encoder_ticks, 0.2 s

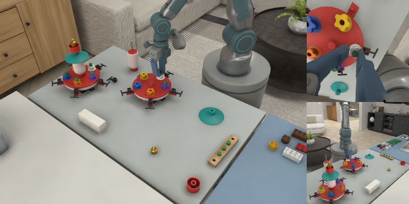R joints 36 9 130 0 40 -126, 357 -227 844, -2 0 -100, -100 1 2, 24. Torso joints 35. Base. Camera 1216 465 1640, -56 -49 -67, -64 77 -3
2461,2156,3524,2049,2508,615,24,35,0,0,2048

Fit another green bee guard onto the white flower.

2461,2151,3522,2048,2514,615,24,35,0,0,2048
